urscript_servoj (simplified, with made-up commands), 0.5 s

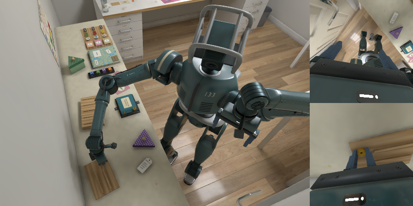R joints 78 38 -99 69 -93 71 -125, 553 -267 31, 1 1 -100, 38 93 1, 24. L joints -6 135 50 111 -32 100 -129, 279 215 481, 0 0 -100, 0 -100 0, 110. Torso joints 415. Base. Camera 734 212 1114, -49 -36 -79, -61 79 2
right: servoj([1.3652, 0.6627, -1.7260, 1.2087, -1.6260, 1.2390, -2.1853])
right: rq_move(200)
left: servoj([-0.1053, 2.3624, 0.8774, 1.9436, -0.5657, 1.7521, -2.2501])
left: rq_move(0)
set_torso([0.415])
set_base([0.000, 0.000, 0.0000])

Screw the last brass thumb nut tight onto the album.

right: servoj([1.4872, 0.7772, -1.7292, 1.4685, -1.6049, 1.3428, -2.4746])
right: rq_move(254)
left: servoj([-0.1050, 2.3641, 0.8785, 1.9376, -0.5640, 1.7565, -2.2518])
set_torso([0.413])
set_base([0.000, 0.000, -0.0004])
